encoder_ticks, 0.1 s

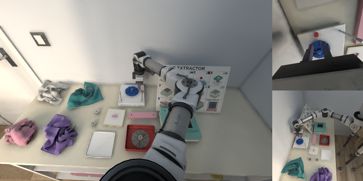R joints 34 90 -99 69 -86 82 -57, 868 5 87, -1 0 -100, -100 -3 1, 30. Torso joints 665. Base. Head 2 46. Camera 251 3 678, 70 3 -72, 4 -100 0
2433,3071,925,2834,1065,2985,1403,30,665,0,0,2048,2072,2568

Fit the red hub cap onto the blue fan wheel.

2455,3059,915,2835,1053,2967,1384,30,665,0,0,2048,2072,2568
